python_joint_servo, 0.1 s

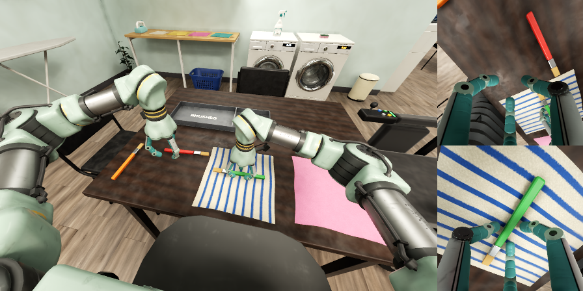R joints 77 11 -82 90 -143 118 38, 489 8 22, 0 0 -100, -100 0 0, 40, tips 0 -28 146, 24 14 146, -24 14 146. L joints 84 53 -73 113 -135 129 14, 449 270 131, 0 0 -100, 100 0 0, 46, tips 0 31 147, 27 -16 146, -26 -15 146. Torso joints 241. Base. Camera 107 18 535, 70 14 -70, 20 -98 0
right.servo_j([1.336, 0.191, -1.426, 1.573, -2.499, 2.051, 0.663])
right.gripper.move(0.040)
right.move_thumb(0.000, -0.028, 0.146)
right.move_index(0.024, 0.014, 0.146)
right.move_middle(-0.024, 0.014, 0.146)
left.servo_j([1.472, 0.917, -1.269, 1.978, -2.355, 2.257, 0.241])
left.gripper.move(0.046)
left.move_thumb(0.000, 0.031, 0.147)
left.move_index(0.027, -0.016, 0.146)
left.move_middle(-0.026, -0.015, 0.146)
torso.move(0.241)
base.move(0.000, 0.000, 0.000)

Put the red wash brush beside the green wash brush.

right.servo_j([1.353, 0.190, -1.422, 1.577, -2.489, 2.064, 0.661])
right.gripper.move(0.046)
right.move_thumb(0.000, -0.031, 0.146)
right.move_index(0.027, 0.016, 0.146)
right.move_middle(-0.027, 0.016, 0.146)
left.move_index(0.027, -0.015, 0.147)
left.move_middle(-0.027, -0.016, 0.147)
